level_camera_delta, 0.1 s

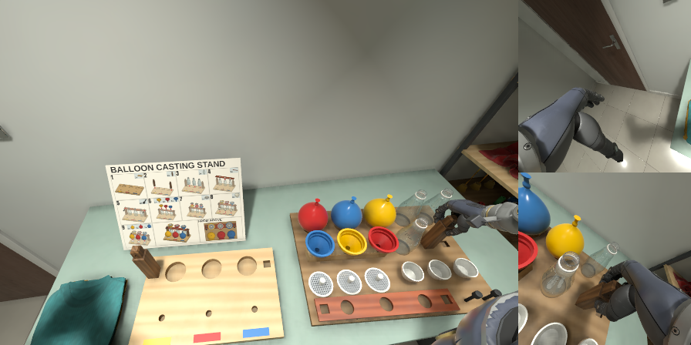R 574 613 384, 0 100 0, -7 0 100, 26, tips 16 26 124, 23 67 125, 7 67 125, -10 40 63, -21 39 57. L -693 301 -44, 0 100 0, 87 0 -49, 96, tips 15 12 123, 21 -106 124, 4 -106 125, -13 -107 122, -28 -104 102. Base. Camera 1546, 0 70 71, 100 0 0

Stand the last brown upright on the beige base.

R500490500500500500485t503532488i498484495m499484493r500500498l501501497 L500500500
